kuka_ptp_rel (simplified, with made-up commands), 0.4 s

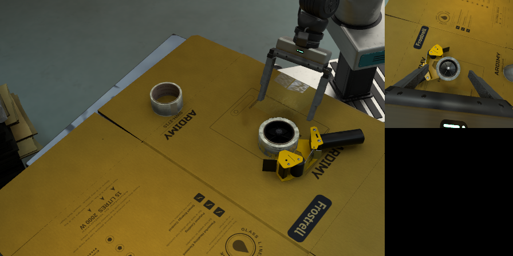R joints -79 13 -37 125 27 18 155, 373 354 150, 33 33 -88, 71 -71 0, 128. Torso joints 164. Camera 737 1178 1090, -9 -65 -75, -98 20 -5

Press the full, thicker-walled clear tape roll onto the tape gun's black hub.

END
